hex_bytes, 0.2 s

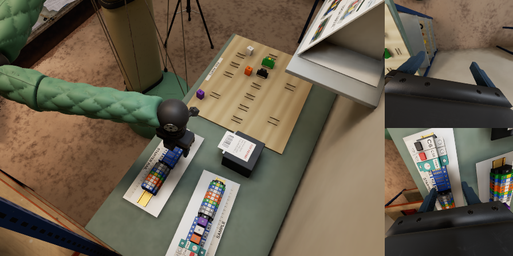R -50 837 405, 0 100 0, 87 0 -49, 60. L 485 700 1213, 0 100 0, 74 0 67, 110. Base. Camera 953, 0 86 50, 100 0 0

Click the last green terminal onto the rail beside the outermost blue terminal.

A4B86B8098008008007118057FF7FD800800800000800800800
